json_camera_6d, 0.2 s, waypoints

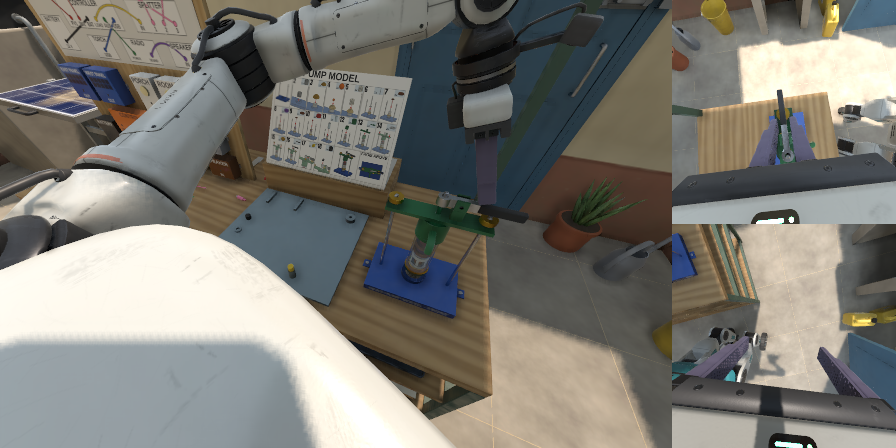R 459 243 20, 0 70 71, 71 50 -49, 128. L 252 -55 396, 36 75 55, -37 66 -65, 22. Base. Head 45 46. Camera 551, 0 -70 -71
{"right": {"position": [0.459, 0.243, 0.020], "rotation": [0.704, -0.507, 0.497, 0.710, 0.503, -0.493], "gripper": 0.128}, "left": {"position": [0.252, -0.055, 0.396], "rotation": [0.853, -0.030, -0.521, -0.374, 0.662, -0.650], "gripper": 0.022}, "base": [0.000, 0.000, 0.000], "head": [0.780, 0.794]}

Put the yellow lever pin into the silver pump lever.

{"right": {"position": [0.459, 0.242, 0.020], "rotation": [0.704, -0.507, 0.497, 0.710, 0.503, -0.493], "gripper": 0.128}, "left": {"position": [0.212, -0.069, 0.391], "rotation": [0.900, -0.050, -0.434, -0.299, 0.654, -0.695], "gripper": 0.022}, "base": [0.000, 0.000, 0.000], "head": [0.780, 0.794]}
